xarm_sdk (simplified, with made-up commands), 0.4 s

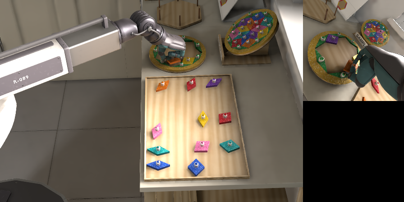R 588 515 29, 0 1 -100, 81 58 0, 0, tips 18 36 104, 19 58 104, 6 33 77, -8 29 70, -17 31 62. Camera 874 -870 1154, -19 70 -68, 97 22 -4
arm.set_servo_cartesian([587.7, 515.1, 29.1, 179.8, -0.3, 125.7])
arm.set_gripper_position(0)
arm.move_thumb(17.6, 35.8, 103.9)
arm.move_index(19.1, 58.4, 104.2)
arm.move_middle(6.4, 33.2, 77.2)
arm.move_ring(-8.0, 29.4, 70.1)
arm.move_little(-17.0, 30.8, 62.4)

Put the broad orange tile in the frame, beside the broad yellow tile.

arm.set_servo_cartesian([588.1, 513.5, 15.9, 179.8, -0.2, 125.7])
arm.set_gripper_position(5)
arm.move_thumb(17.4, 36.6, 102.6)
arm.move_index(19.8, 54.5, 102.2)
arm.move_middle(6.3, 33.0, 77.7)
arm.move_ring(-8.3, 29.2, 68.7)
arm.move_little(-16.9, 30.9, 63.7)
